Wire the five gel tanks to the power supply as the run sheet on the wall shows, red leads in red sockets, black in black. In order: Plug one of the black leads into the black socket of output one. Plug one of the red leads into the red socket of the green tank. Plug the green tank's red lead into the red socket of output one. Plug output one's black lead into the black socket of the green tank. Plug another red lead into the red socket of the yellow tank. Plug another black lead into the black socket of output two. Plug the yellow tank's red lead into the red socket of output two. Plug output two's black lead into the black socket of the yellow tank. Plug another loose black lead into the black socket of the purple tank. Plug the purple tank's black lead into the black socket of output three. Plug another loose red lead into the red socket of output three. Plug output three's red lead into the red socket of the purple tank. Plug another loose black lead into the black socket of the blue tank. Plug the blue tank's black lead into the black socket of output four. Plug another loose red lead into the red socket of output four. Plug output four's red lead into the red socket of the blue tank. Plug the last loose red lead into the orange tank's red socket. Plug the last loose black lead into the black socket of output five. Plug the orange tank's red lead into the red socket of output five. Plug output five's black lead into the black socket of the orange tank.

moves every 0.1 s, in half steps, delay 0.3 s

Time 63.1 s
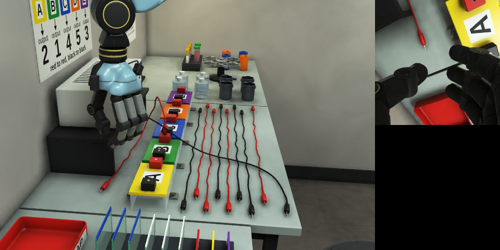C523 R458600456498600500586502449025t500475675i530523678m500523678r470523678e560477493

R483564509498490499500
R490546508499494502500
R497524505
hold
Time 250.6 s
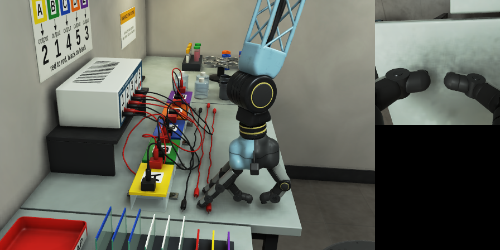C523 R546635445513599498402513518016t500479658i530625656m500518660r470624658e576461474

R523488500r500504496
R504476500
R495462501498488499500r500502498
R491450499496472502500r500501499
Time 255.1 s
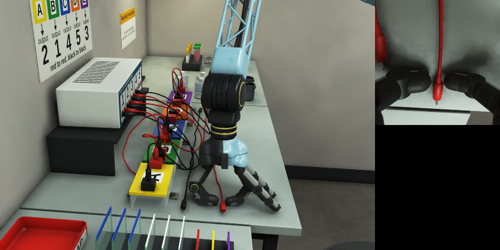C523 R526639447503599489600497499014t500480657i530625657m500518660r470624658e556485526

Rt500501500m500496499r500501499
Rt500509495i500497503m500485491r500498502
Rt500515491i500493506m500476483r500495504
Rt500517490i500491508m500474481r500492507
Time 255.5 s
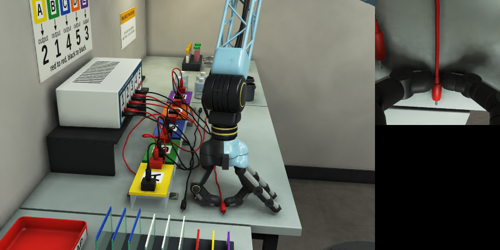C523 R526639446503599490600497499006t500484657i530625657m500513659r470623658e556485525

Ri500492507m500475483r500491507
Rt500515492i500491507m500477485r500492506
Rt500514492i500505495m500478486r500509492
Ri500509491r500510492
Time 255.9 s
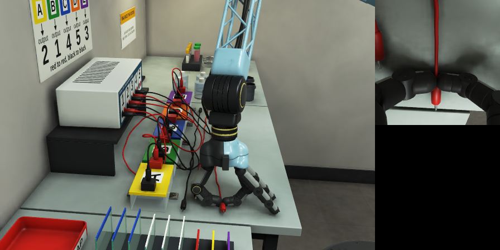C523 R526640446503599490600496499000t500487656i530621660m500508657r470618663e556485525

Ri500509492r500511491
Ri500501500r500509492
Ri500496504r500504496
Ri500498502
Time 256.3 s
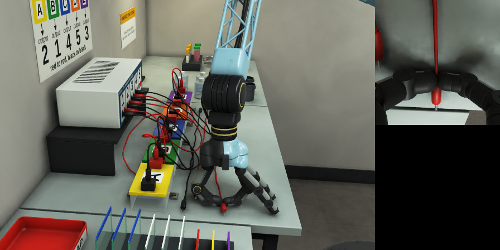C523 R526639446504599490600496499000t500487656i530625656m500509658r470622660e556485525

hold
hold
hold
hold
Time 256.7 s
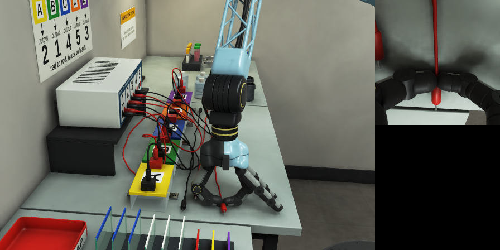C523 R526639446503599490600496499000t500487656i530623659m500509658r470625656e556485525

R499480506498502499500
R497456517498506499500
R494426534497510501500
R488408547497516501500
R482402561498522499500
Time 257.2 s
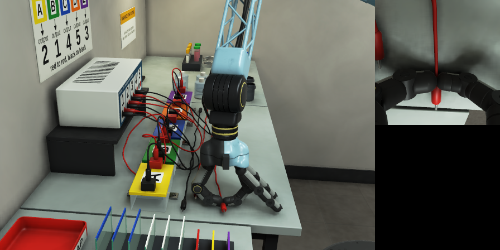C523 R526638446503599489600496499000t500487656i530625657m500508658r470624657e556484526

R477408577501526498500
R472418588502528497500
R468428595502532497500
R462440601500536496500
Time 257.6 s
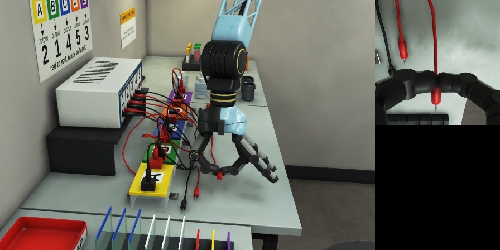C523 R523620456501599488599497487000t500487656i530625657m500508658r470624657e565471536

R459448606498538492500e540486569
R459458611495540490500e537502578
R457464614490542489500e535512582
R456470616484542488500e532522587
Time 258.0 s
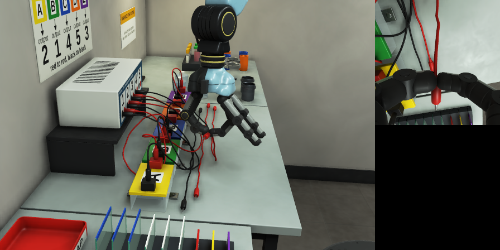C523 R515603479501599488592494460000t500487656i530625657m500508658r470624657e579460553

R455476617479544488500e532530590
R456482619477546488500e533540592
R456486619476544490500
R457488617472544492500
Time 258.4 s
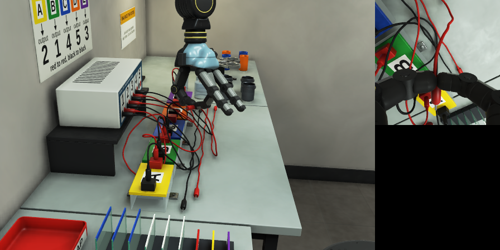C523 R506595503504597478574482435000t500487656i530625657m500508658r470624657e586464572

R457494617472546492500
R457500617472546492500
R453508612473546491500
R447522603473544486500
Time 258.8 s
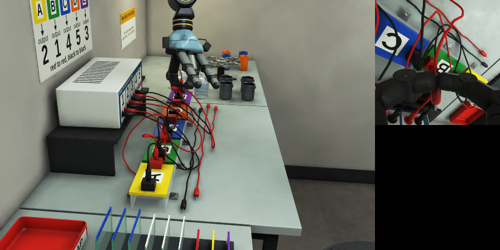C523 R498592525502592461550466421000t500487656i530625657m500508658r470624657e592472586

R443538590477540484500
R448554555483532485500
R459562522488522488500
R471554499494512494500
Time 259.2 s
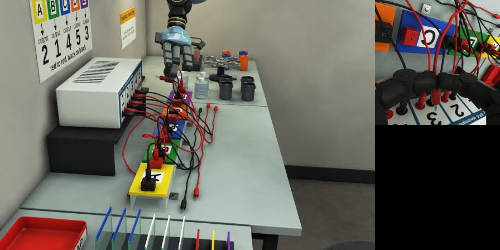C523 R487593549493583444518446418000t500487657i530625657m500508658r470624657e596486600

R481540489
R492520490500502500500
hold
hold
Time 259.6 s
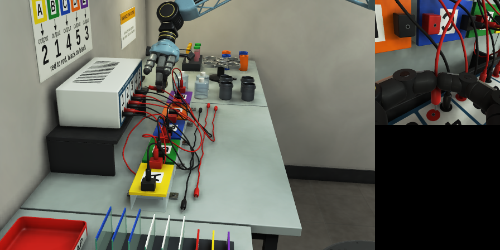C523 R478605556490577437498437423000t500487657i530625657m500508658r470624657e590502602

hold
R500498500
R496496500
R492494502
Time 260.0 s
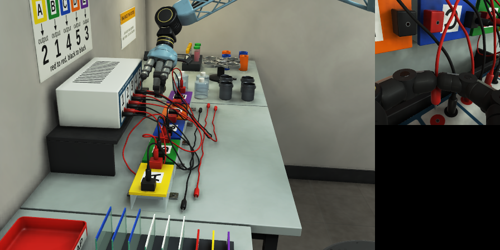C523 R477607555490577437498437423000t500487657i530625657m500508658r470624657e589504601

R492492502
R492492502
R492492502
R491496499
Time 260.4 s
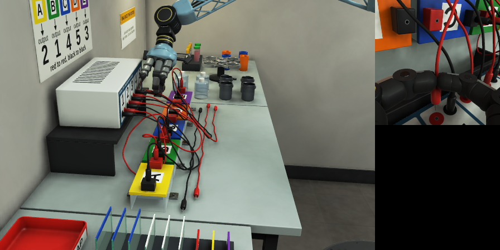C523 R476606555490577437498437423000t500487657i530625657m500508658r470624657e588504601

R490502497
R490504497
R490504497
R492502498
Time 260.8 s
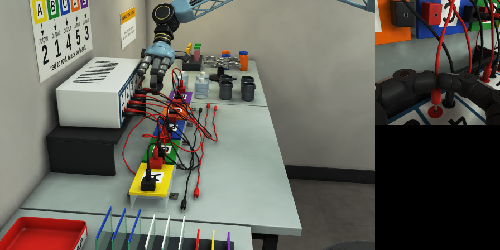C523 R474605556490577437498437423000t500487657i530625657m500508658r470624657e587504600

R494502499
R496496502
R497492505
R498488508
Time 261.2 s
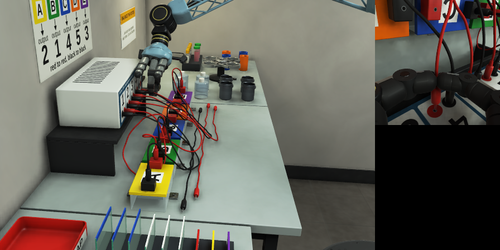C523 R472606555490577437498437423000t500487657i530625657m500508658r470624657e585505599

R498488508
R499488509
R498488508
R495490509
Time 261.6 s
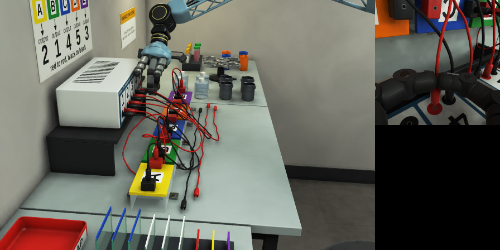C523 R472605555490577437498437423000t500487657i530625657m500508659r470624657e585505599

R493490508
R490494505
R485496502
R483498501
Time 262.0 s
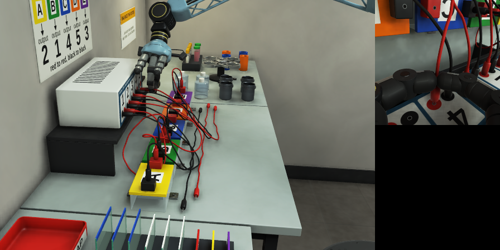C523 R472603556490577437498437423000t500487657i530625657m500508659r470624657e585505598

R482496503
R484494504
hold
R491494504
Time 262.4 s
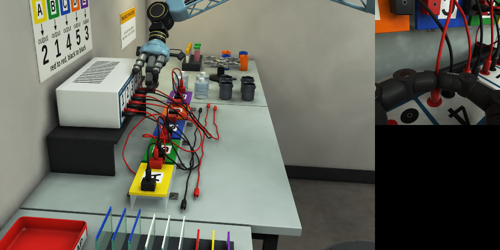C523 R470604557491577437497437423000t500487657i530625657m500508659r470624657e584506597

hold
hold
R493496503t500497501i500500499m500506501r500501499
R496496502t500493501m500511500
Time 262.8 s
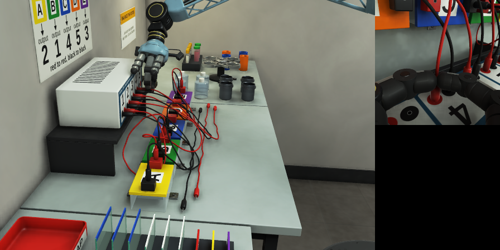C523 R469604557491577437497437423000t500487657i530625657m500508659r470624657e583507597

R497498501t500490502i500501499m500514501
R500498500t500490501i500505496m500509501
Rt500494501i500505496m500502501
R503500499t500499500i500502498m500498500
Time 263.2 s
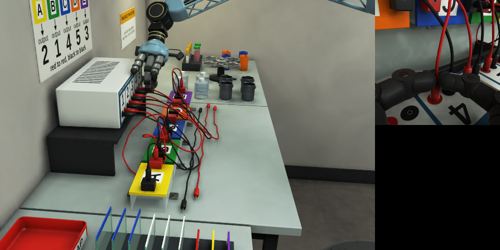C523 R469603557490577437497437423007t500485657i530621660m500514659r470624658e584506597

R503500499t500502500
R501498503
R502490508i500502498
R505484510i500503497
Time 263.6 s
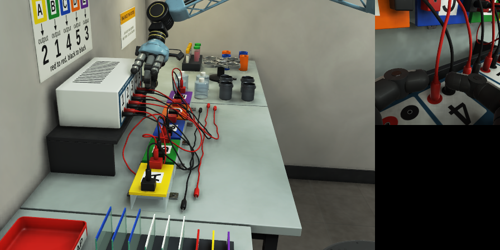C523 R469603557489577437498437423018t500478658i530624658m500519660r470624658e584506598

R514472515501502498500
R526460523503506495500
R550442537507514488500
R572432548510522480500i500504496e561408511
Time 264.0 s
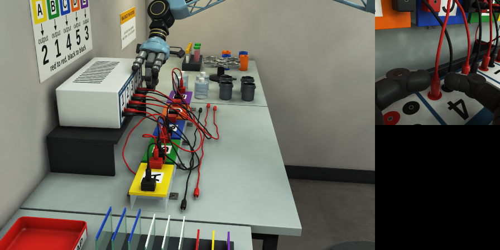C523 R471600559490577438497437422016t500479658i530622659m500518660r470624658e586503598

R586436552512530477500e571400510
R592448549516534474500e571396499
R597458549517538473500e567392482
R599468548518540471500e557396467
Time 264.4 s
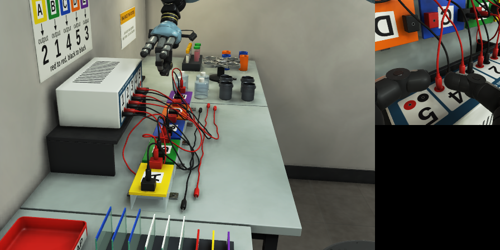C523 R482589567490582443481443420016t500479658i530622659m500518660r470624658e594490600

R602474552520542470500e550400456
R603482553522542467500
R605488554522542467500
R604494551524542468500
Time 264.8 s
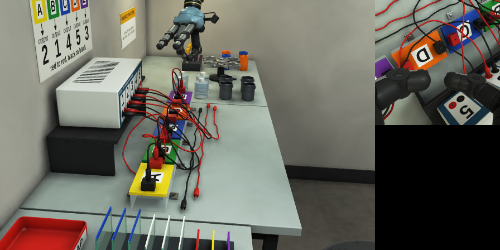C523 R503581578492590457447460425016t500479658i530622659m500518660r470624658e609467597

R606504553527544472500
R609514552527546474500
R608532549528548477500
R603554546528550482500
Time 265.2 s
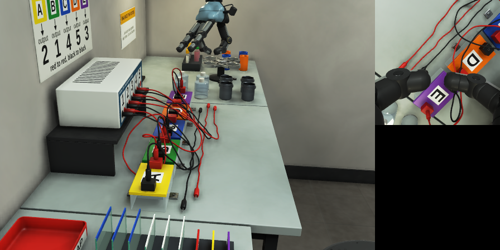C523 R529579591503597477416490446016t500479658i530622659m500518660r470624658e619445583

R589576538527546486500
R570594531522538490500
R546602521518528494500
R526598511512516496500
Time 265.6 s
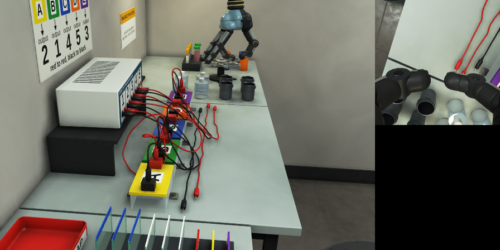C523 R550588601510599491403508476016t500479658i530622659m500518660r470624658e620439575

R510582503507508497500
R500560500
R498536499503500499500
R500516500
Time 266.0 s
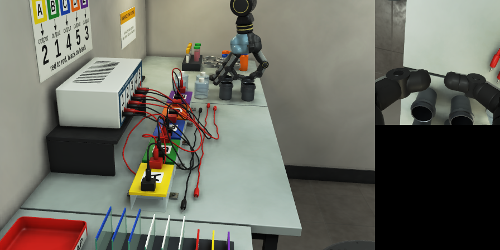C523 R559608605514599499401514496016t500479658i530622659m500518660r470624658e612444575

hold
hold
hold
R497514493
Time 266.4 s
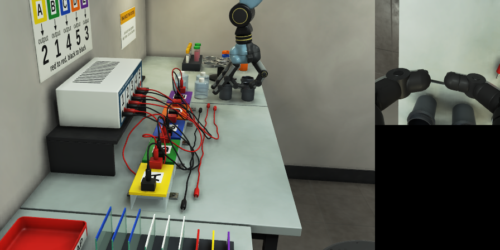C523 R559615605514599501401514497016t500479658i530622659m500518660r470624658e606449577

R496530488500502500500
R494548482500504500500
R494560482e470536515
R497562486499502502500e471540517
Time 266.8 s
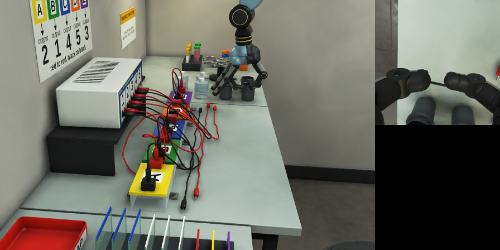C523 R559617604514599501401514497016t500479658i530622659m500518660r470624658e605450577

R497554493e472536511
R498540496e478528505
R501528498e485520505
R507514500502500501500e495508504
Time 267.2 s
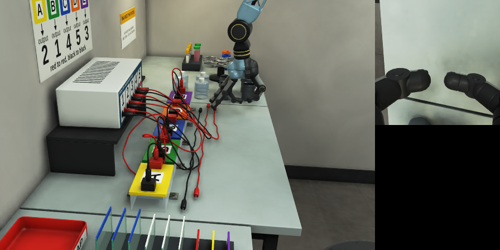C523 R558631601514599500401514499016t500479658i530622659m500518660r470624658e597459580

R514506499r500501499e502498501
R528502496r500501499
R541500494r500499501
R549500492i500504496
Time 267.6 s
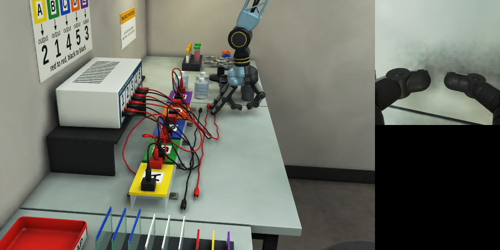C523 R559635600513599500401513500016t500479658i530622659m500518660r470624658e596461581

R550500491
R548500490r500499501
R543498491r500499500
R526488495r500499500
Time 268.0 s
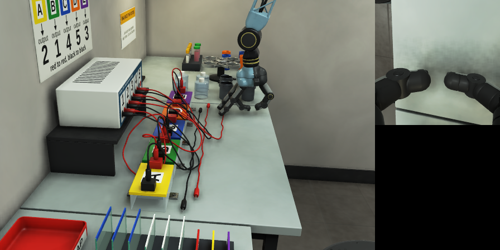C523 R567635599513599500401513499016t500479658i530622659m500518660r470623658e598459580

R505478499r500502497
R489466503502504501500r500503497
R477458507504510505500r500503497
R450458514509518512500
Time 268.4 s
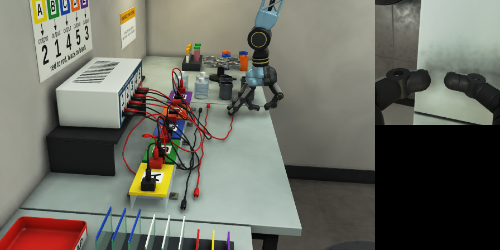C523 R574633598513599500401513499016t500479658i530622659m500518660r470619662e601456580

R422466521513528517500r500503497
R414480523514530520500r500504497
R425492520512526519500
R447504517510520515500
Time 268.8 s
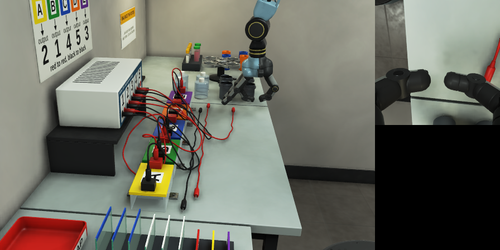C523 R566625600507600504401506510016t500479658i530622659m500518660r470617664e603450575

R466512510507514511500r500505496
R484510504503508507500r500505496
hold
hold
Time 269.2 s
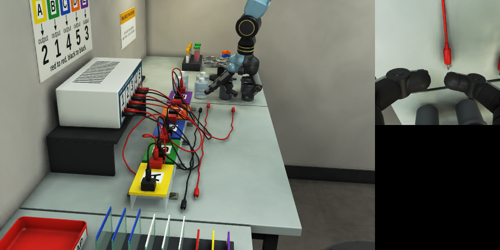C523 R551624604496599512405492529016t500479658i530622659m500518660r470621661e596451568

Rr500502498
R498502499500498500500
R495516492500488500500
R489532487500478500500
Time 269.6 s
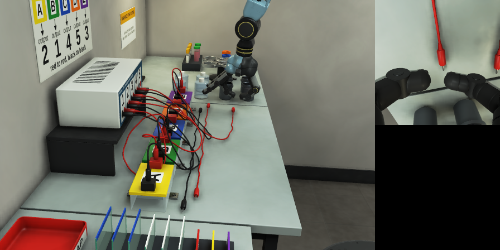C523 R551625605495599513405491530016t500479658i530622659m500518660r470623659e596451568

R487550483500476500500
R488558486502478501500
R495550490502486501500
R498536496500494500500
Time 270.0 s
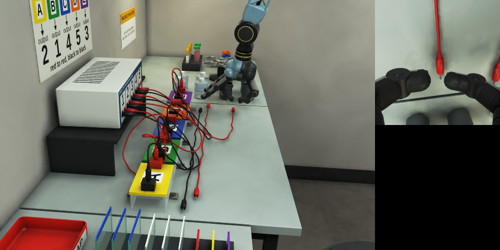C523 R549629603494599512402491520016t500479658i530622659m500518660r470623659e594454569

R500518500
R500506500
hold
hold
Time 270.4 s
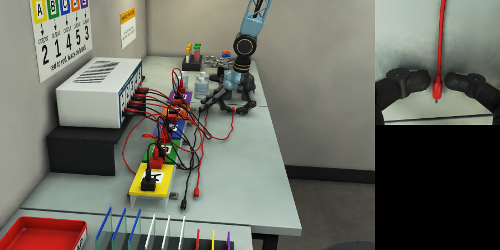C523 R548639601493599511401492511015t500480657i530622659m500518660r470623659e587462571

R499504502t500502501i500503498m500496500r500502498
R498504503t500504501m500495500
R497504505m500495500
Rt500503501m500495500
Rt500503501m500495500
R500502500m500495500
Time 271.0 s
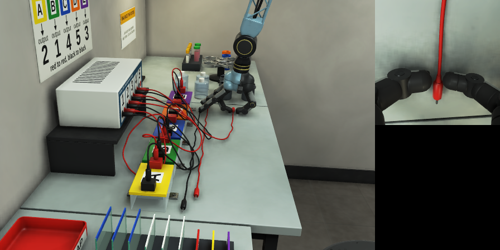C523 R547639601493599511401492511009t500483657i530624658m500515660r470622660e587462571

Rt500501499i500499501m500495497r500502498
Rt500508494i500494505m500484489r500499500
Rt500515490i500493506m500475481r500496503
Rt500518489i500492506m500472480r500493505
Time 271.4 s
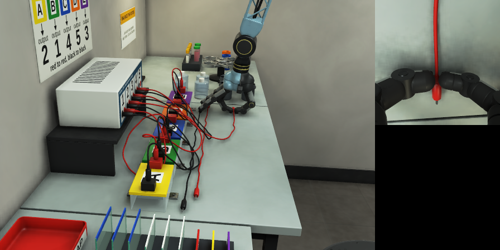C523 R547639601493599511401492511003t500485658i530625657m500511661r470622660e588462571

Rt500516491i500506495m500475483r500507494
R500502500500498500500i500512489r500507495
Ri500513487r500507495
Ri500504496r500506494
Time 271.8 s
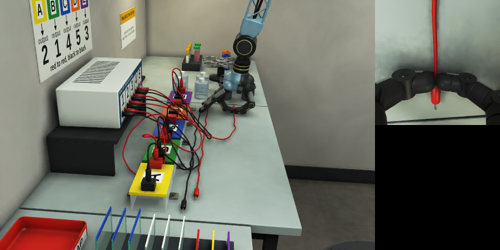C523 R547639601492599511401491511000t500486656i530620661m500508658r470613666e587462571

Ri500498502r500507494
Ri500499501
Ri500499501
hold
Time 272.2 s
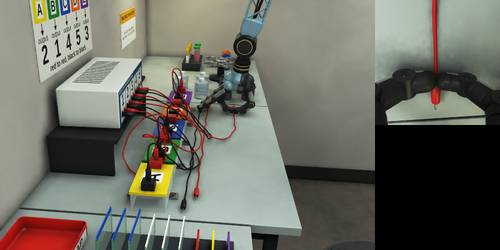C523 R547639601492599511401491510000t500487657i530628653m500508659r470619662e588462572

hold
hold
R498480496501504503500
R495454490500506507500
R486422477501512514500
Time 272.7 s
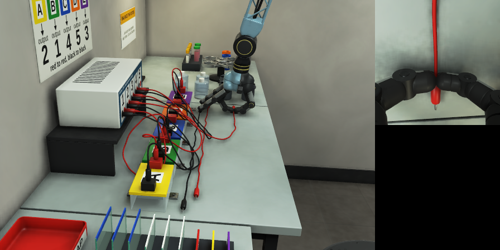C523 R547639601492599511401491510000t500486657i530626656m500508659r470625657e588462572

R476402469500518523500
R455394459499524537500
R440398452499530548500
R428408445495536555500
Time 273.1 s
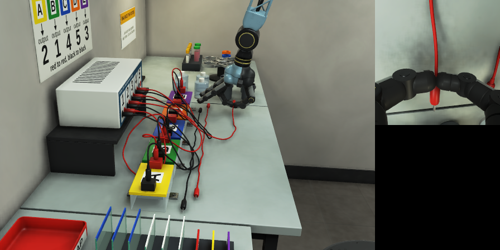C523 R546630599487598512402486515000t500487657i530626656m500508659r470625657e592455568

R424420440490540559500
R427434439486538557500e509482470
R435448437482534552500
R442458437478530548500
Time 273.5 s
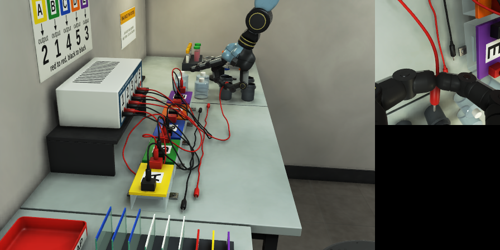C523 R533608589459590517418456536000t500487657i530626656m500508659r470625657e603440557

R450466439474528543500
R455474440470526542500
R455478440466524545500
R454486442461522549500
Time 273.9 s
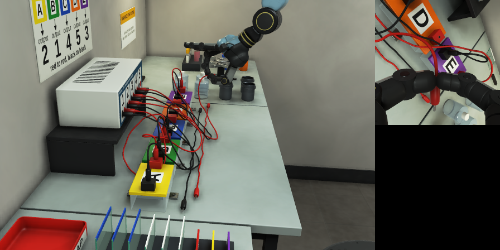C523 R518595576433571522453436561000t500487657i530626656m500508659r470625657e604437552

R448492443458520554500e449572561
R444498445458516558500e420586531
R443504444457514560500e395596492
R444518445459510557500e386608473
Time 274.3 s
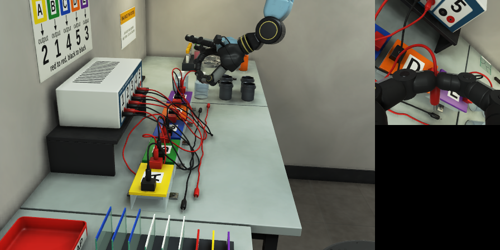C523 R508589563417552522486444582000t500487657i530626656m500508659r470625657e600443559

R447530452463506553500e389618468
R456544461468502546500e397624461
R466562470473500537500e408628456
R480568479482500526500e431616475
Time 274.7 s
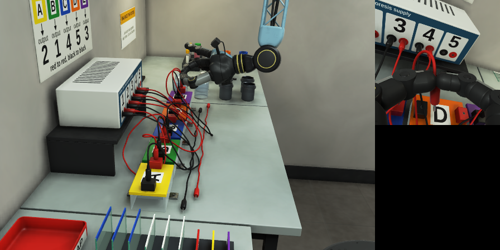C523 R496589552404521520514473595000t500487657i530626656m500508659r470625657e580462559

R492558490491500515500e460590504
R498536499496500507500
hold
hold
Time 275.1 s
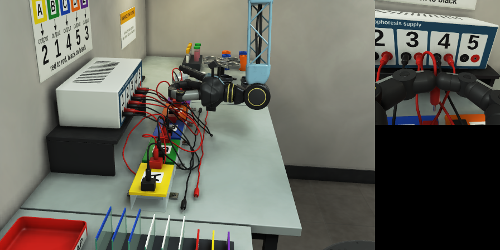C523 R488600545402499519519498598000t500487657i530626656m500508659r470625657e562486552

hold
hold
R503504499
R504508500
